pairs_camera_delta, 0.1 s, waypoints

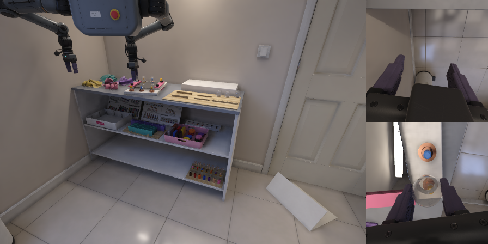R -374 -344 1371, -1 90 44, -5 44 -90, 46. L -854 -395 1358, -1 90 44, 86 24 -46, 76. Base. Camera 1239, 1 -90 -44

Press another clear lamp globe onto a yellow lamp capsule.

R: position x=-36 y=+12 z=+7 rotation rx=-0.1 ry=+0.2 rz=+0.4 grip=-10 | L: position x=+0 y=+0 z=+0 rotation rx=+0.1 ry=+0.1 rz=-0.2 | base forward=+0 left=+0 turn_left=+0.0
